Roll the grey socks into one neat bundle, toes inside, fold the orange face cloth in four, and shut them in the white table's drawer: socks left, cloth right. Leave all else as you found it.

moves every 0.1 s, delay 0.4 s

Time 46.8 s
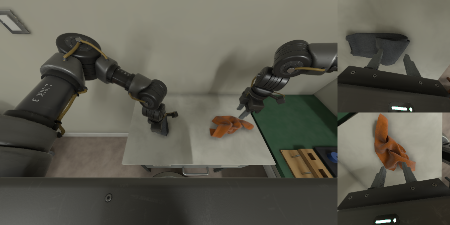C555 R592622334500600500483500402045e636531298 L488647327504598520488521403058e437549333 E500555

L499501499500500500490
L499502499499500500490
L499501501500500500490
L500501501499500500490
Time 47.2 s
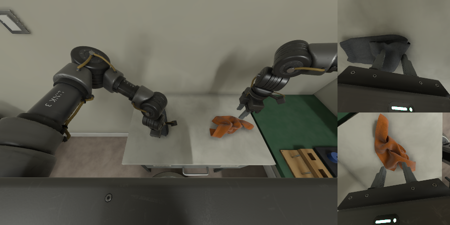C555 R592623334500600500483500402045e636532298 L487655326505597526481526405037e438557333 E500555

L500502499499500500491
L499502500499499500490
L499502499499499500494
L499502500499500500495
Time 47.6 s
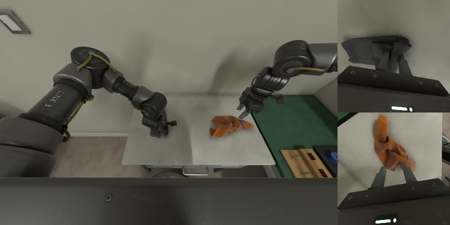C555 R592623334500600500483500402045e636532299 L487655327505596526481527406019e438557334 E500555

L499502499499500500494
L499502500499500500495
L499500500498499501500
L498490500492495501500
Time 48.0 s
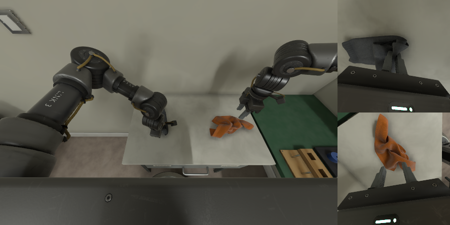C555 R592623334500600500483500402045e636532299 L488655327505596526481527405012e438557334 E500555

Re500500500 L498479500486490502500e491478501
L498470501482487502500e489472500
L499470501480488502500
L498480510478490502500
